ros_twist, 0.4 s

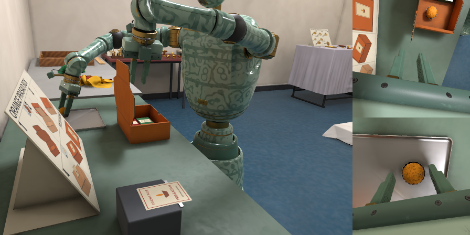R 673 -372 40, 31 -6 -95, -16 -99 1, 66. L 658 106 252, -3 -23 -97, -89 45 -8, 24. Base. Camera 1199 737 428, -71 -62 -34, -67 74 4

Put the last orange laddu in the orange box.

right_twist: {linear: {x: 0.006, y: -0.003, z: -0.033}, angular: {x: 0.00, y: 0.00, z: 0.00}}
right_gripper: {position: 0.066}
left_twist: {linear: {x: 0.000, y: 0.000, z: 0.000}, angular: {x: 0.00, y: 0.00, z: 0.00}}
left_gripper: {position: 0.024}
cmd_vel: {linear: {x: 0.000, y: 0.000}, angular: {z: 0.000}}
